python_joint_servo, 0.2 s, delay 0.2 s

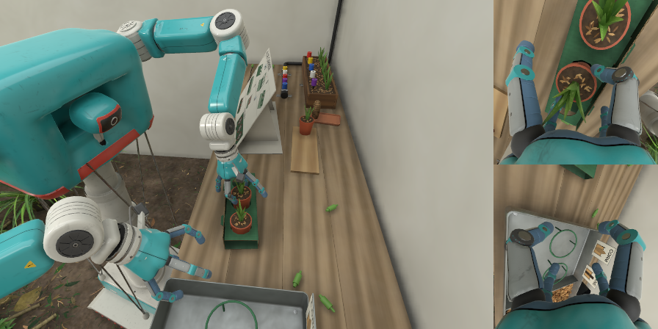R joints 52 62 -47 113 69 -61 63, 517 -208 180, 46 40 -79, 89 -18 43, 85, tips 0 -49 123, 50 0 123, 0 49 123, -50 0 123. L joints 97 33 -106 97 -100 56 -1, 483 85 85, 26 -1 -97, 1 -100 1, 53, tips 0 37 123, 76 0 122, 0 -30 123, -76 0 122. Torso joints 506. Camera 728 -400 656, -32 69 -65, 91 41 -1
right.servo_j([0.908, 1.090, -0.815, 1.976, 1.201, -1.073, 1.106])
right.gripper.move(0.085)
right.move_thumb(0.000, -0.049, 0.123)
right.move_index(0.050, 0.000, 0.123)
right.move_middle(0.000, 0.049, 0.123)
right.move_ring(-0.050, 0.000, 0.123)
left.servo_j([1.695, 0.579, -1.847, 1.698, -1.739, 0.985, -0.019])
left.gripper.move(0.053)
left.move_thumb(0.000, 0.037, 0.123)
left.move_index(0.076, 0.000, 0.122)
left.move_middle(0.000, -0.030, 0.123)
left.move_ring(-0.076, 0.000, 0.122)
torso.move(0.506)

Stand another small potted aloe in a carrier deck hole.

right.gripper.move(0.086)
right.move_ring(-0.049, 0.000, 0.123)
left.servo_j([1.663, 0.560, -1.861, 1.678, -1.774, 0.966, -0.006])
left.gripper.move(0.038)
left.move_thumb(0.000, 0.022, 0.119)
left.move_middle(0.000, -0.009, 0.116)
